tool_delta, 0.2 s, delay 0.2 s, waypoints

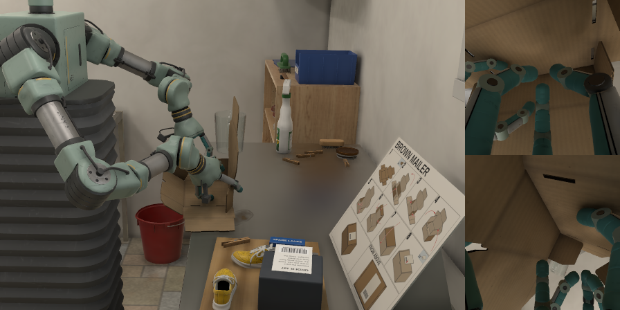R -18 558 1490, 46 61 64, -82 3 57, 91, tips 0 -55 147, 42 27 147, -48 28 147. L -87 527 1574, 35 93 -9, -24 18 95, 16, tips 0 18 148, 13 -7 147, -13 -8 147. Base. Camera 1487, 1 30 95, 100 -2 0

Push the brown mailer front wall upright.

R504500503501499500511t500501500i518501499m499500500 L584496456490513560499t500497499i500500500m500500500 B500499500
